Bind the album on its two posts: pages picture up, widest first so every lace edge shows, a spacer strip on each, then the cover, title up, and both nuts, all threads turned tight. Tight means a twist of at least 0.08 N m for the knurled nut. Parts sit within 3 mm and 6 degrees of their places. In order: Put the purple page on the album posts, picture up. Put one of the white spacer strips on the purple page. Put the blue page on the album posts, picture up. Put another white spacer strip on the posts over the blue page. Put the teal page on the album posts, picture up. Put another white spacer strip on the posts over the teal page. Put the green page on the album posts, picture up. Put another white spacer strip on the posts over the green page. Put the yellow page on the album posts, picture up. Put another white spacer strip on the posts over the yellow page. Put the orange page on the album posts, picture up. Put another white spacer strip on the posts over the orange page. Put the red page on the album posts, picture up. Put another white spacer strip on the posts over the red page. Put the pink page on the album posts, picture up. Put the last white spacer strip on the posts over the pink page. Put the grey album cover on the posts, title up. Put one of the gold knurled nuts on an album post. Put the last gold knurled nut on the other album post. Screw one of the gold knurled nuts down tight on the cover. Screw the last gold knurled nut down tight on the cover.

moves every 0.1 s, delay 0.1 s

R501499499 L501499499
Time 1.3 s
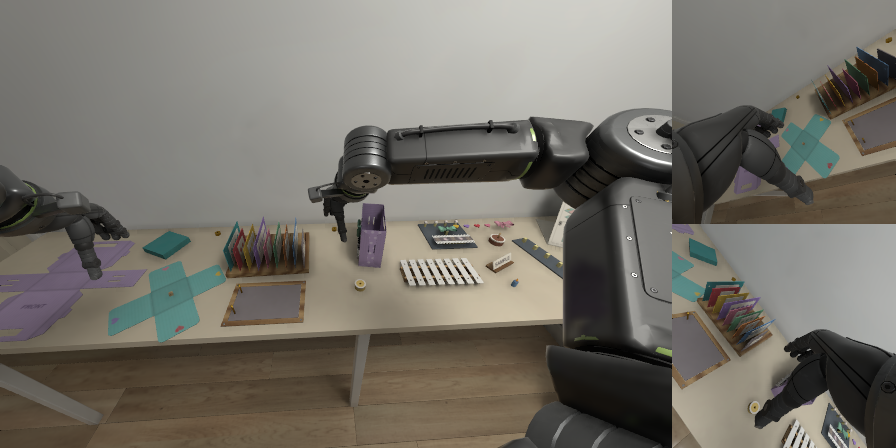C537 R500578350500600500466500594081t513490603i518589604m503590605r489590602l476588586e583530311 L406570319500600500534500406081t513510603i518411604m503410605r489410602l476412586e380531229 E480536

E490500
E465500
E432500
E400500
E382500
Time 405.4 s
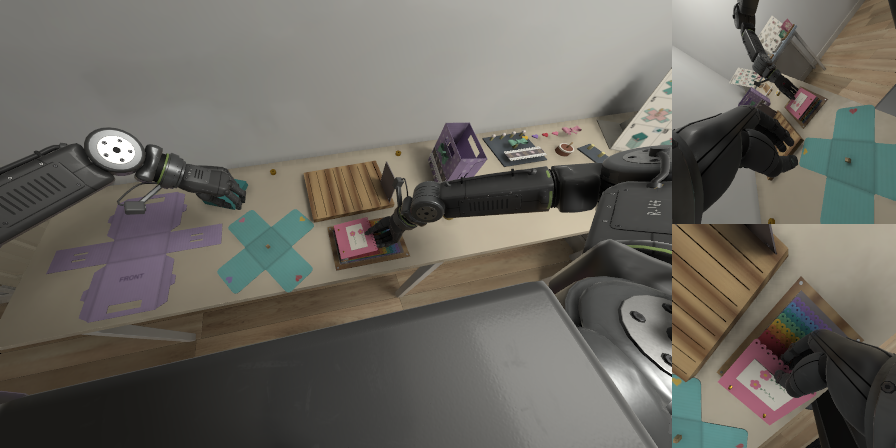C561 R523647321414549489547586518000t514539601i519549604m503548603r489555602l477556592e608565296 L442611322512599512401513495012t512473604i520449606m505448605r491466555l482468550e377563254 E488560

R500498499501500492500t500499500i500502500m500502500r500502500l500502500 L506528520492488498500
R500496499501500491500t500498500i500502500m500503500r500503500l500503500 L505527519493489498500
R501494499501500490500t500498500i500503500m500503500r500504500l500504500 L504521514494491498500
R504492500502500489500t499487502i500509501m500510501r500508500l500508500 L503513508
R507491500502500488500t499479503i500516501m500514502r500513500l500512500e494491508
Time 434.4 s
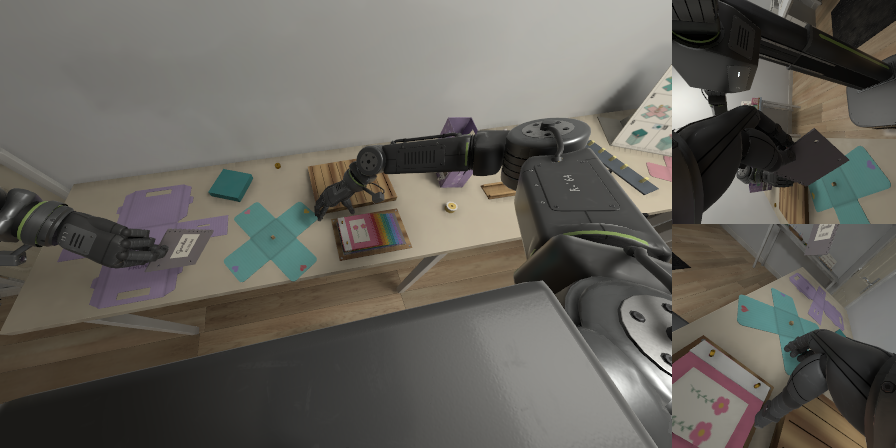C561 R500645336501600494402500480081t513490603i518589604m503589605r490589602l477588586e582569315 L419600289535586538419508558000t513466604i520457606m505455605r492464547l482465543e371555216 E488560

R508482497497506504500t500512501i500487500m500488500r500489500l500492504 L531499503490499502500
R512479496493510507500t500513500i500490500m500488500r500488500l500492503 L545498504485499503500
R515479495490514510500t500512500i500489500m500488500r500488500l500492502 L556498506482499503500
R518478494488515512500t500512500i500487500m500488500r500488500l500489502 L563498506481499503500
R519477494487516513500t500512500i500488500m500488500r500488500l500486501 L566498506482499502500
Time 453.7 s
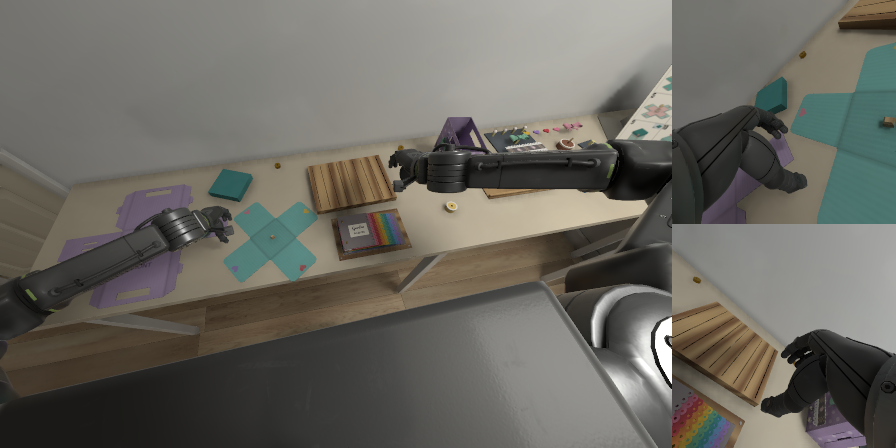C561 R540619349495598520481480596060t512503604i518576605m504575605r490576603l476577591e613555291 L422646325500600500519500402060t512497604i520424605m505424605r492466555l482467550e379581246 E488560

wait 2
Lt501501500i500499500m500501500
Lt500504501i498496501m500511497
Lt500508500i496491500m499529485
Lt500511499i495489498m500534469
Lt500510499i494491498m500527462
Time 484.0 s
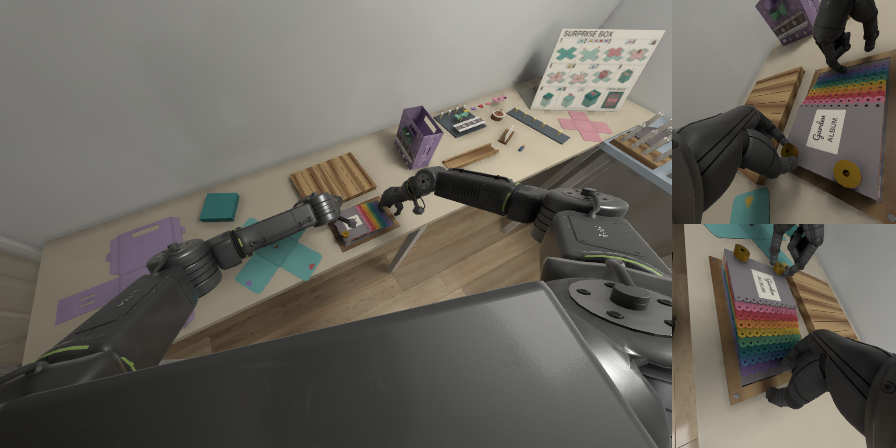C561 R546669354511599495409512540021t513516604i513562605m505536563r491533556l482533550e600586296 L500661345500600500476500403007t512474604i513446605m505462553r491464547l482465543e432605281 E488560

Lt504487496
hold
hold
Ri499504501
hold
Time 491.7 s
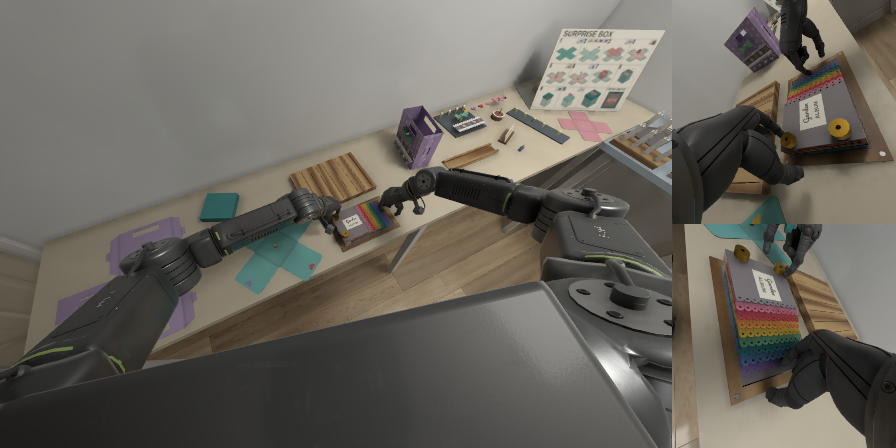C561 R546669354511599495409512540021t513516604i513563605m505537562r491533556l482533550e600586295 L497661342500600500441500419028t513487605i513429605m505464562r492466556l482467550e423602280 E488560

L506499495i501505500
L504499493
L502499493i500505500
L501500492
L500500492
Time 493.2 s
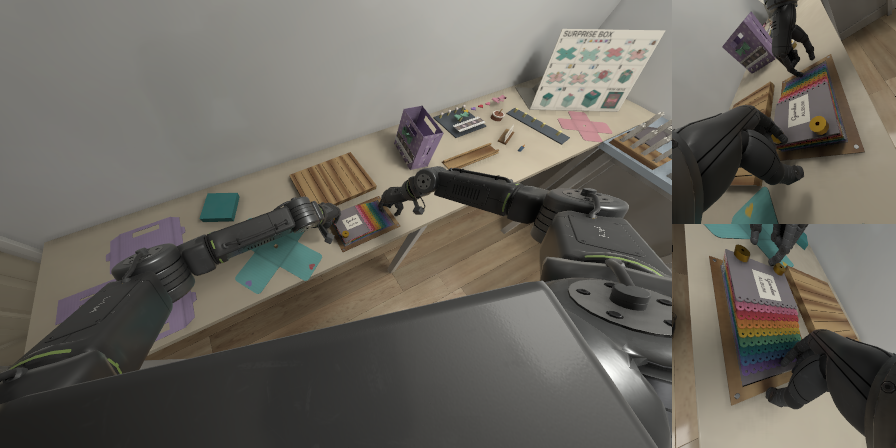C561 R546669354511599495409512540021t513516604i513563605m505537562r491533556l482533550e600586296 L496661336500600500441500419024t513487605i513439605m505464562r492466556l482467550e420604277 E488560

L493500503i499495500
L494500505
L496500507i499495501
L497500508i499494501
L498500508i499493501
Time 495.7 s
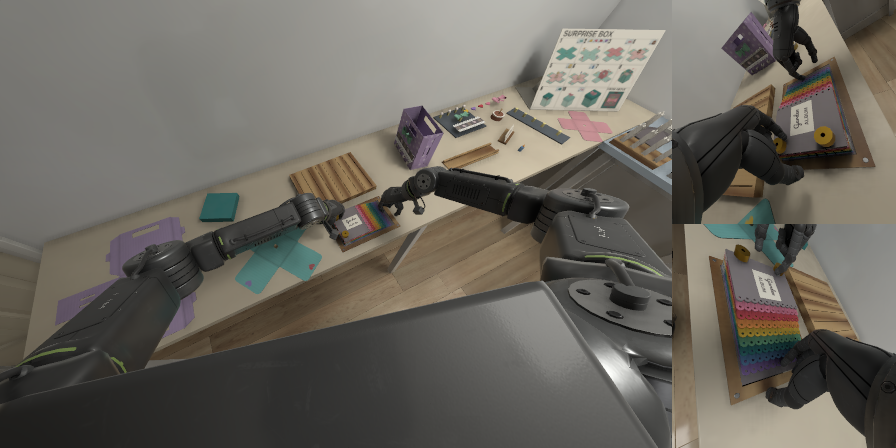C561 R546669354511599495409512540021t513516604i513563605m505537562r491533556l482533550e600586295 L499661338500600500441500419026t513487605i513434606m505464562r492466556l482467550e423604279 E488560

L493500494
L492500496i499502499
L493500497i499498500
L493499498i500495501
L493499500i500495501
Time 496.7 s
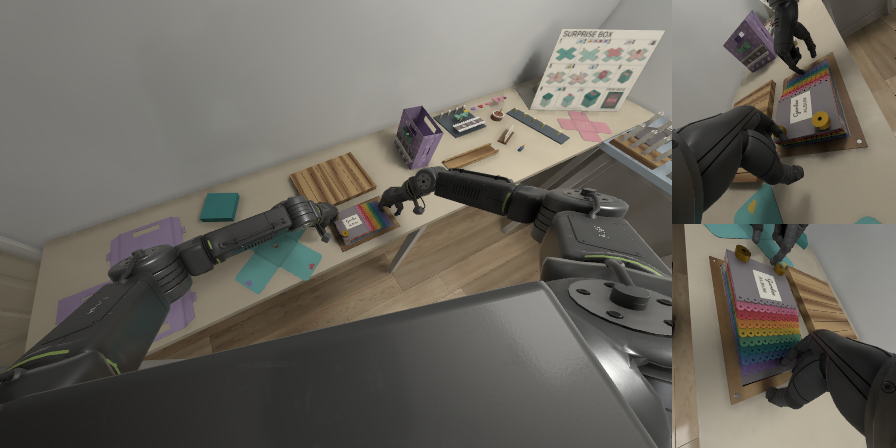C561 R546669354511599495409512540021t513516604i513563606m505537562r491533556l482533550e600586296 L494661337500600500441500419024t513487605i513437605m505464562r492466556l482467550e419603277 E488560

Ri500503500 L497500508i498493500
L499500508i499491500
L502500508
L504500508i499489501
L506500507
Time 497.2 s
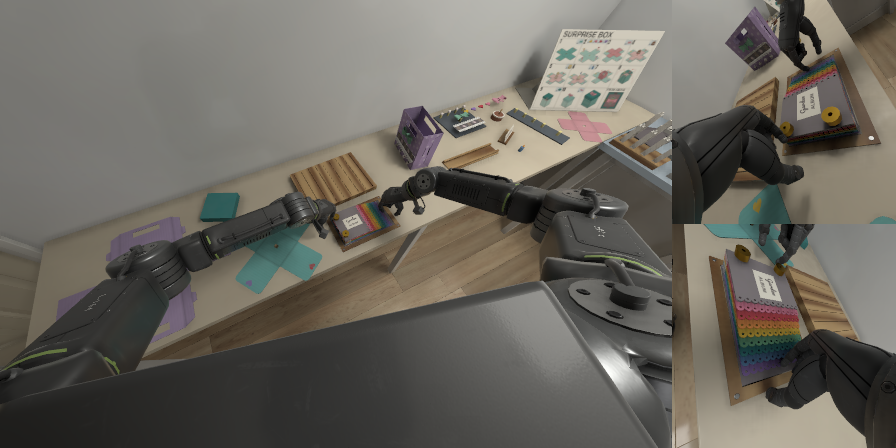C561 R547669354511599495409513540021t513516604i512562605m505537562r491533556l482533550e600586296 L493661340500600500441500419023t513487605i512439605m505464562r492466556l482467550e419602279 E488560

L507499506i500488500
R501505498 L508499504
Ri500505501 L509499502
R501504498 L509499501i502499500
L507500500i501504501
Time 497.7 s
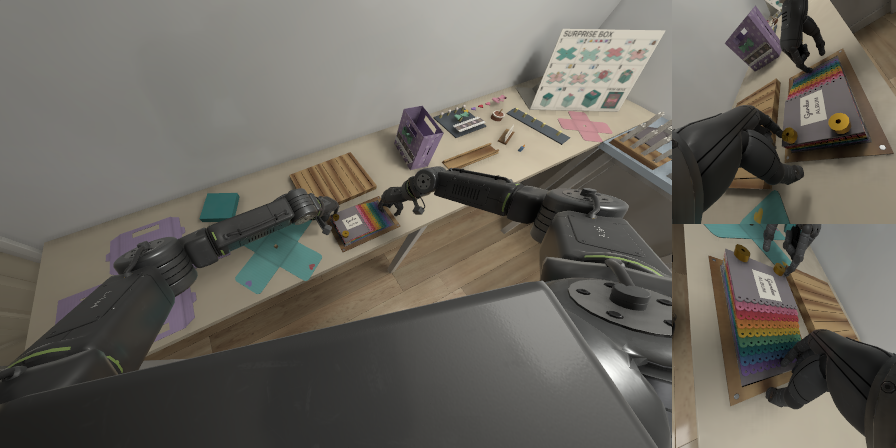C561 R546669354511599495409512540021t513516604i513562605m505537562r491533556l482533550e600586295 L495661342500600500441500419030t513487605i512426605m505464562r492466556l482467550e422602280 E488560

L506500499i501507501
L506500497i500507500
L506500496i500507500
L505500494i500507499
L504499493
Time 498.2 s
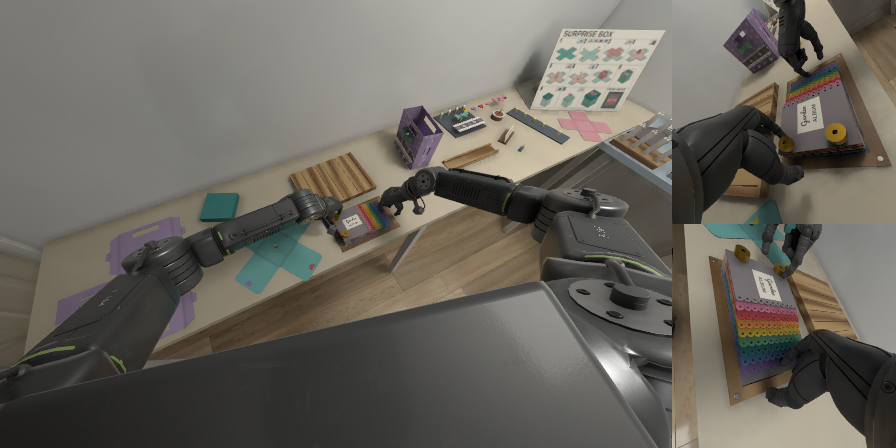C561 R546669354511599494409512540021t513516604i513562605m505537562r491533556l482533550e600586295 L498661342500600500441500419028t513487605i512431606m505464562r492466556l482467550e424602280 E488560

L502499492i501507499
L501499492
L499500492i501507500
Ri499504501 L497500491i501507500
L496500491
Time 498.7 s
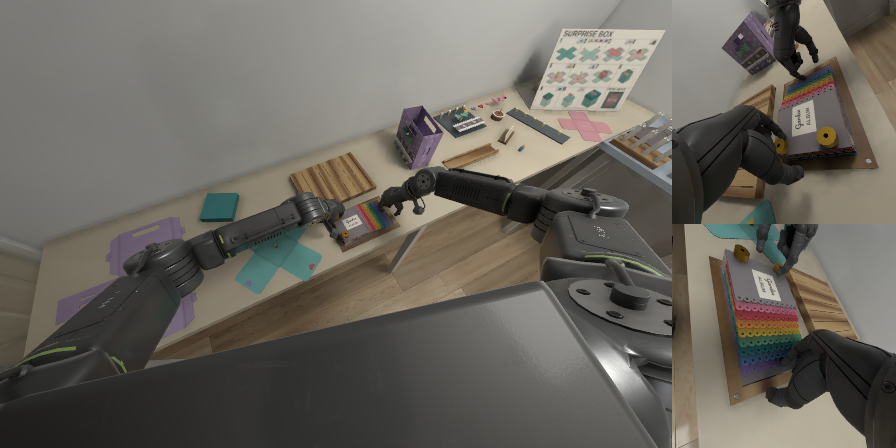C561 R546669354511599494409512540021t513516604i513563605m505537562r491533556l482533550e600586295 L499661339500600500441500419027t513487605i513433605m505464562r492466556l482467550e424603279 E488560

Ri499504501 L494500493i500507500
L492500495
L492500497
L492500497i499499500
L493500499i499498500
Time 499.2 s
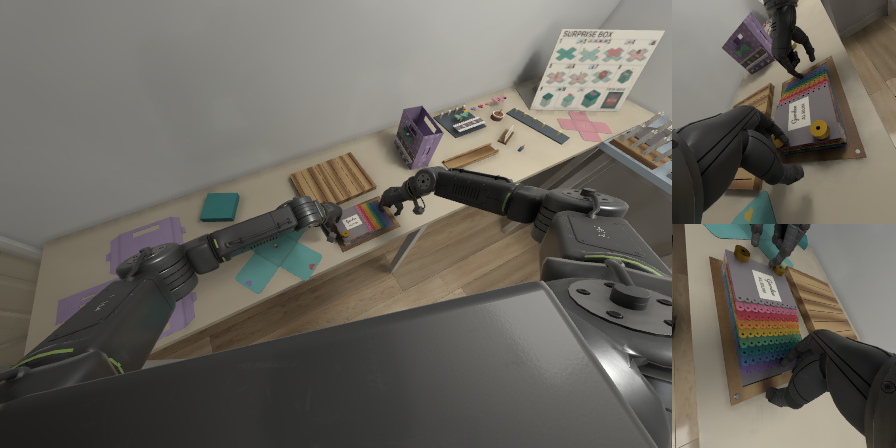C561 R546669354511599495409512540021t513516604i512562606m505537562r491533556l482533550e600586296 L498661337500600500441500419023t513487605i513440605m505464562r492466556l482467550e421604278 E488560

Ri500505500 L493500501i499496500
L493500502
L493500504i499495500
L494500505
L495500506i499494500
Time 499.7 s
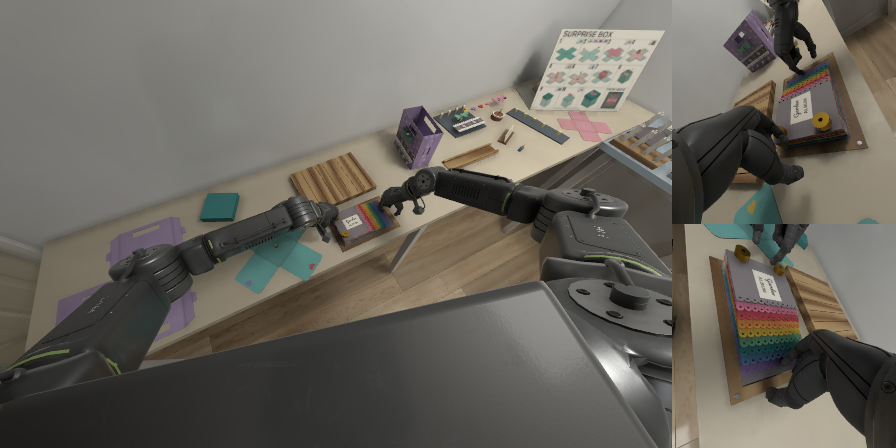C561 R546669354511599495409512540021t513516604i512563605m505537562r491533556l482533550e600586296 L495661337500600500441500419023t513487605i513439605m505464562r492466556l482467550e419603277 E488560

L496500507i499493500
L498500508i499492500
L500500508i499491500
L503500507i499489500
L504500507i499488500
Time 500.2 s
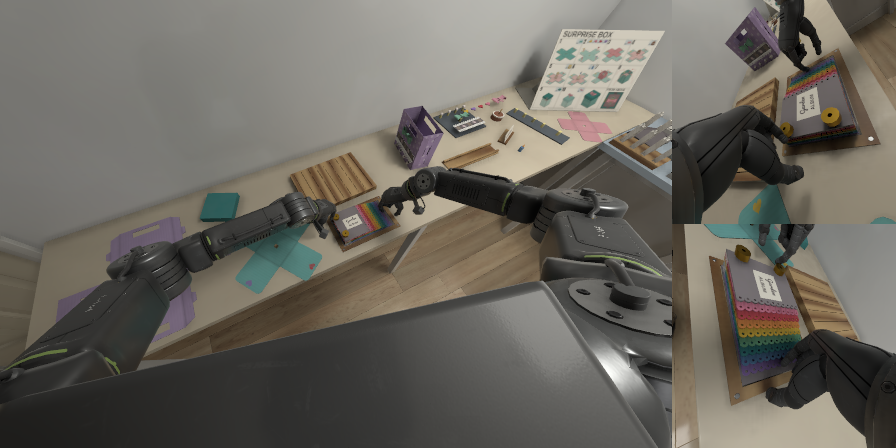C561 R547669354511599495409513540021t513516604i512563605m505537562r491533556l482533550e600587296 L493661340500600500441500419023t513487605i513439605m505464562r492466556l482467550e419602278 E488560

L505500505i499487500
Li499488500
Li500492500
hold
Ri500505501 Li502500501
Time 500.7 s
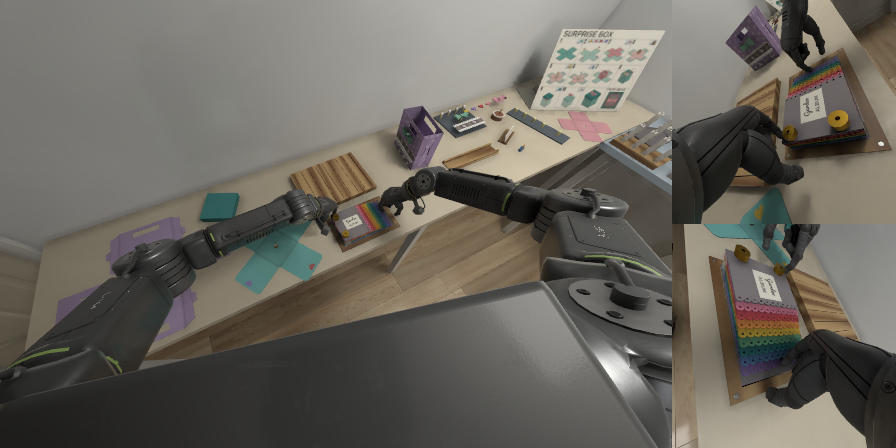C561 R546669354511599494409513540021t513516604i513562605m505537562r491533556l482533550e600586295 L494661342500600500441500419029t513487605i511428605m505464562r492466556l482467550e421602279 E488560

Li502502501
Li502504501
R501504498 Li502505501
Li502506500
Li502506500
Ri500505501 Li502506500
Li502506500
L501500499i502507500
L503500500i502508500
L505500500
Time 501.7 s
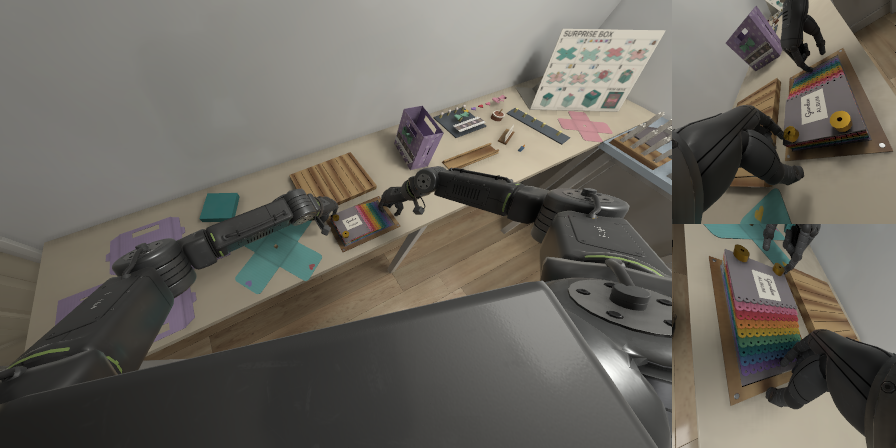C561 R546669354511599494409512540021t513516604i513562606m505537562r491533556l482533550e600586295 L494661342500600500441500419028t513487605i512431605m505464562r492466556l482467550e421602279 E488560

L507500501i502508499
L508500499
Ri499506500 L509500498
L509500496e505499503
L508500495e504499503
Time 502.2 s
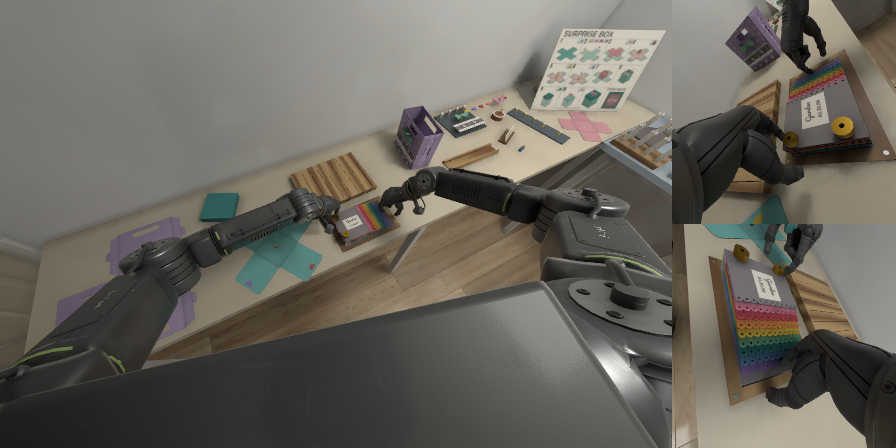C561 R546669353511599494409512540021t513516604i513562606m505537562r491533556l482533550e600586295 L497661342500600500442500419026t513487605i512434605m505464562r492466556l482467550e423602280 E488560

L506499493
L504500492i502507500
L503500492
L502500492i501508500
L500500492
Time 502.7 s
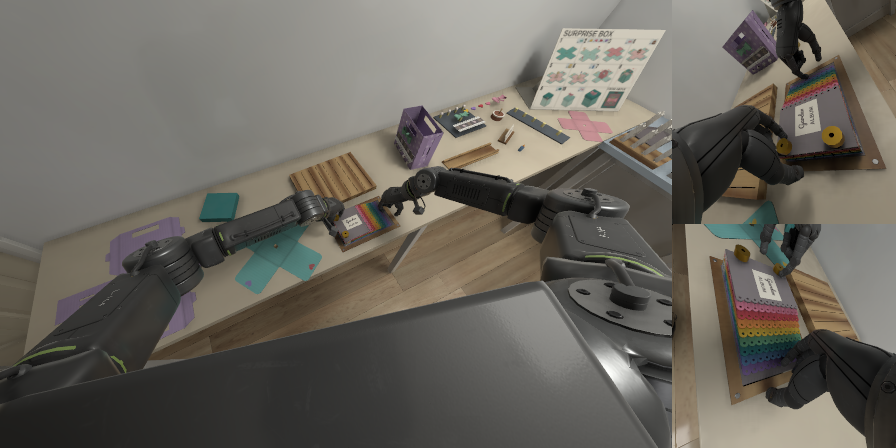C561 R546669353511599494409512540022t513516604i512563605m505537562r491533556l482533550e600586295 L499661341500600500441500419026t513487605i514434606m505464562r492466556l482467550e424602280 E488560

L497500492
Ri500504501 L496500492i499505499
L495500492i499504499
L494500494i499502499
L493500496i498500500
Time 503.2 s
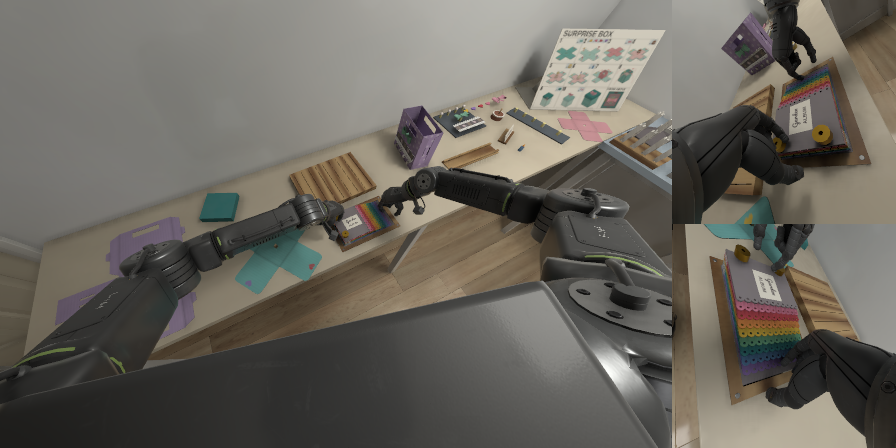C561 R546669354511599494409512540022t513516604i512563605m505537562r491533556l482533550e600586296 L499661338500600500441500419023t513487605i514440605m505464562r492466556l482467550e422603279 E488560

L493500497i499496500
L493500498i499495501
L492500499i499494500
Ri500504501 L491500501i498495500
L491500503
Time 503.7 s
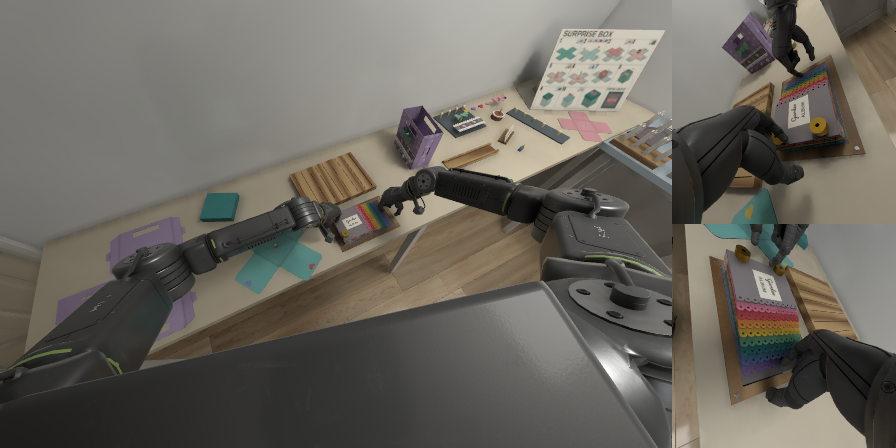C561 R546669354511599495409512540022t513516604i512563605m505537562r491533556l482533550e600586296 L496661336500600500441500419024t513487605i514437605m505464562r492466556l482467550e420603278 E488560

L492499505i498495500
L494499507
Ri500503500 L496500508i498494500
L497500508i498493501
L499500508i498492501
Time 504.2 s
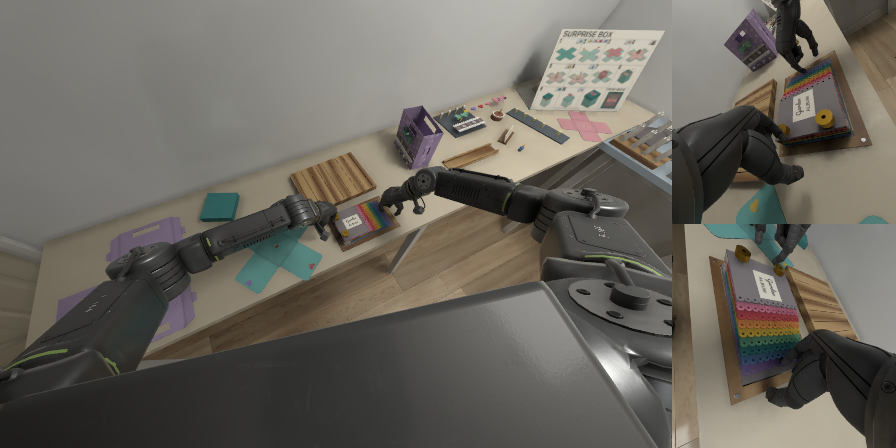C561 R546668354511599495409512540021t513516604i512563606m505537562r491533556l482533550e600586296 L494661338500600500441500419024t513487605i513438605m505464562r492466556l482467550e419602278 E488560

L501500508i498490501
L504500507i499490500
L505500507i500490500
Ri500505501 L507500505
L508499504
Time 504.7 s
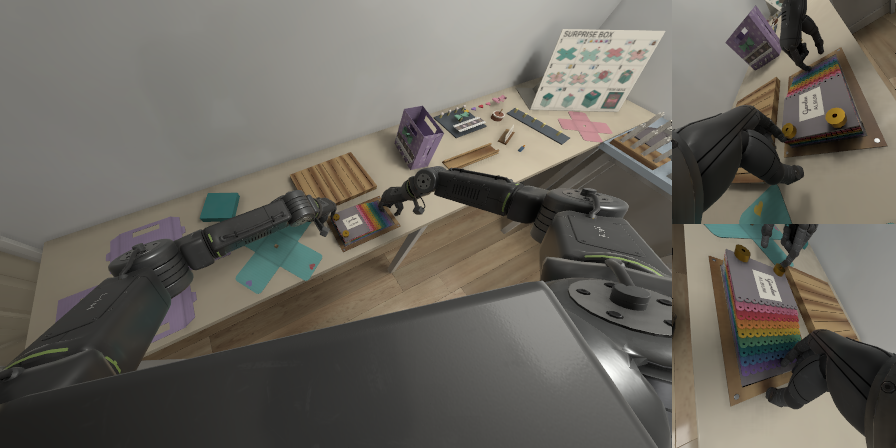C561 R547669354511599495409513540021t513516604i512562605m505537562r491533556l482533550e600586296 L494661341500600500441500419026t513487605i511434606m505464562r492466556l482467550e421602279 E488560

L509499502i501496500
Ri500505501 L508499501i502499500
L507500500i502502500
L506500499i501506500
L507500497i500506500
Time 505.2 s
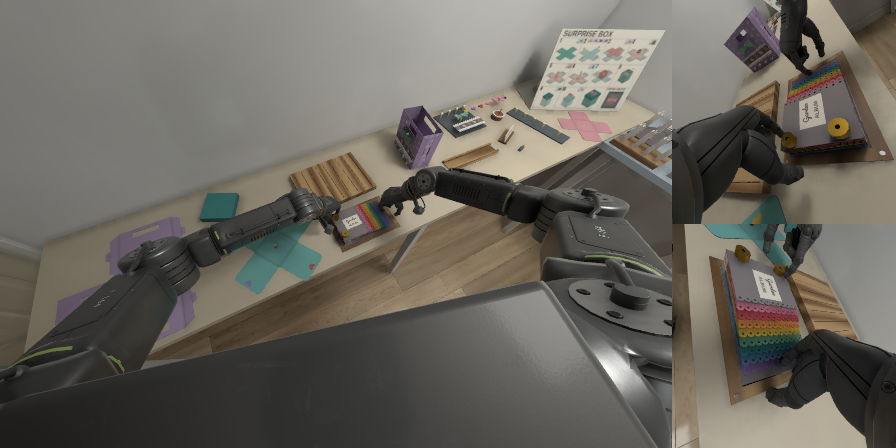C561 R546669354511599495409512540021t513516604i513563606m505537562r491533556l482533550e600586296 L496661342500600500441500419029t513487605i512428605m505464562r492466556l482467550e423602280 E488560

L506499496i500507500
L505499494i501507500
L503500493
L502500492i501506500
L501500492i501507499
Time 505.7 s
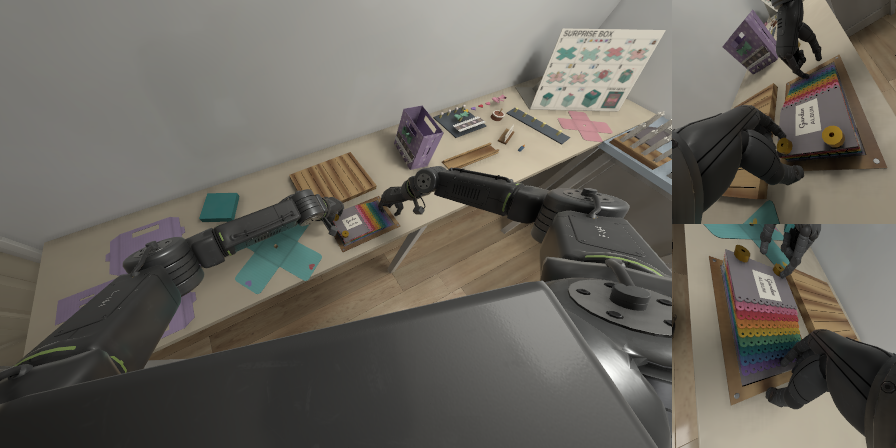C561 R546668354511599495409512540021t513516604i513563606m505537562r491533556l482533550e600586295 L499661341500600500441500419027t513487605i512432606m505464562r492466556l482467550e424603280 E488560

L499500492
L497500492i501507499
Ri500504500 L496500492i500507499
L494500493
L493500495
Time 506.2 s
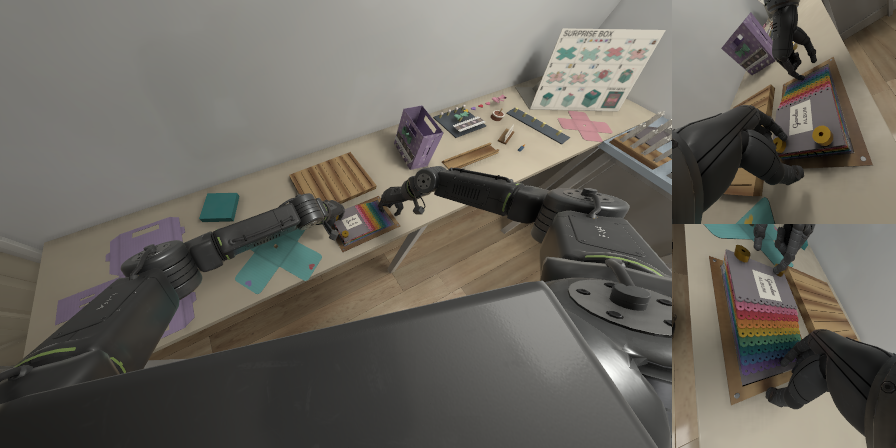C561 R546668354511599495409512540021t513516604i513563606m505537562r491533556l482533550e600586296 L499661338500600500441500419025t513487605i514435605m505464562r492466556l482467550e423604279 E488560

L492500496i499501500
L492500497i499499501e493497500
L492500499i499497501
L492499501i499497501
L492499502i499496500
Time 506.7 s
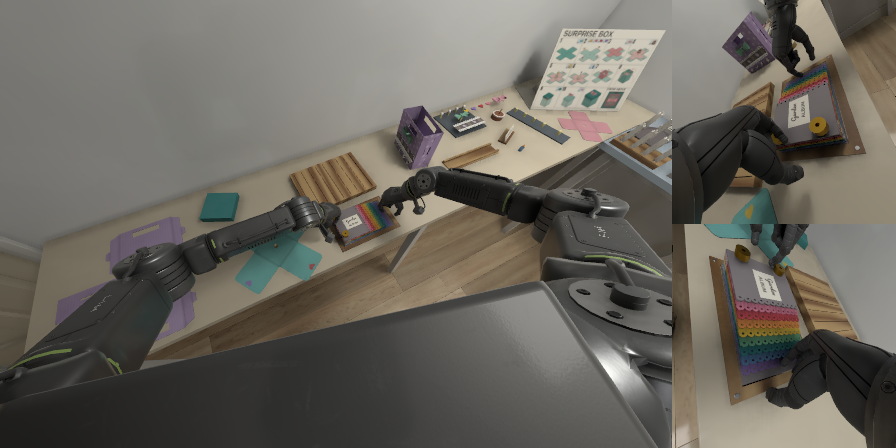C561 R546668354511599495409512540022t513516604i513563605m505537562r491533556l482533550e600586296 L496661336500600500441500419023t513487605i513439605m505464562r492466556l482467550e420603278 E488560

L493500503
L494500505i499495500
L496500506i499495500
Ri500503501 L497500507i499494500
R500505498 L498500507i499493500
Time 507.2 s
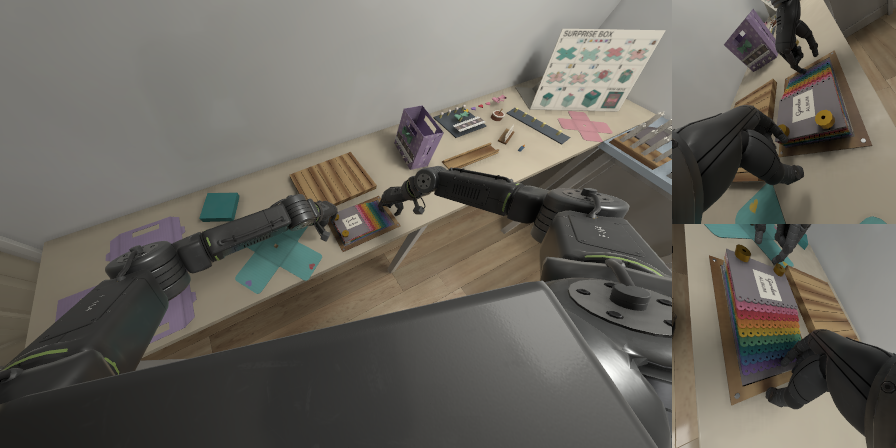C561 R546668354511599495409513540022t513516604i513563605m505537562r491533556l482533550e600586296 L494661338500600500441500419023t513487605i513439605m505464562r492466556l482467550e419602278 E488560

L500500508i499491501
L502500508i499490501
L504500508i499489501
L506500506i499488500
R502505498499499499500 L508500504i499487500
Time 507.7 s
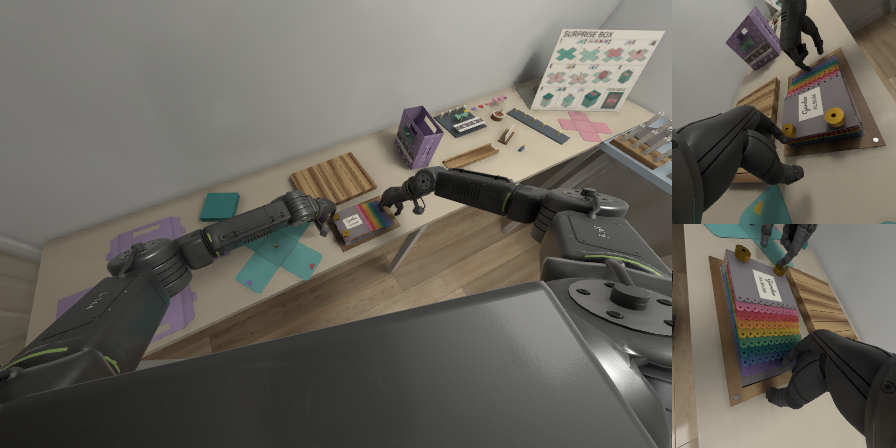C561 R547668354511599495409513540021t513516604i512562605m505537562r491533556l482533550e600586296 L494661341500600500441500419023t513487605i512439605m505464562r492466556l482467550e420601280 E488560

L509499503
Ri501506501 L509499502i501495500
R501504498i500505501 L508499500i502501500
Ri500505501 L507500499i501506500
L506500497i501508500
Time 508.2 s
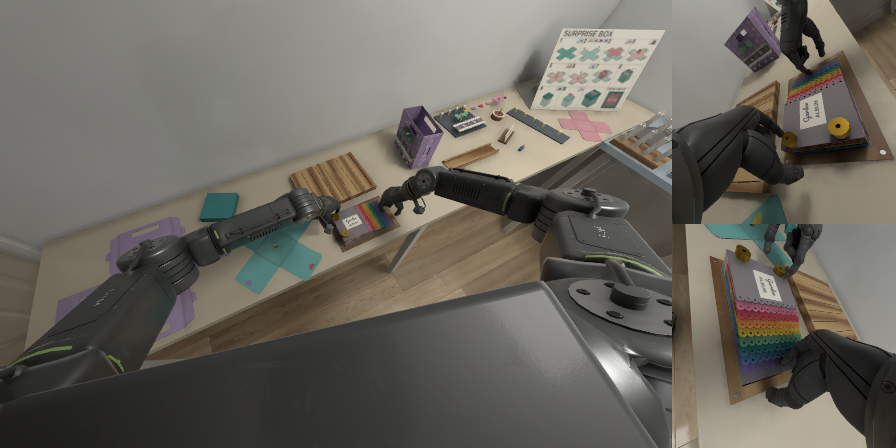C561 R546668354511599495409512540021t513516604i513563605m505537562r491533556l482533550e600586296 L496661342500600500441500419030t513487605i512426605m505464562r492466556l482467550e423601281 E488560

L506500496
L505500495i501506500
L504500493i501506500
L503499493i501506500
L501499492i501507500
